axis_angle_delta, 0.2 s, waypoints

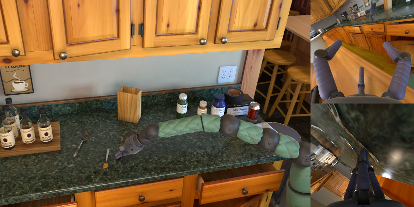R 382 -979 19, 24 -65 -72, -25 68 -69, 2. L 486 68 136, 6 -100 -7, -99 -7 11, 102. Camera 1432 -213 1133, -75 -41 -53, -50 86 4

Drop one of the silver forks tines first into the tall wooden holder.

right position: -0.3 0.7 -0.1; rotation: -0.32 -0.55 -0.77 0.6; gripper: 0.0
left rotation: -0.92 -0.39 0.05 0.1
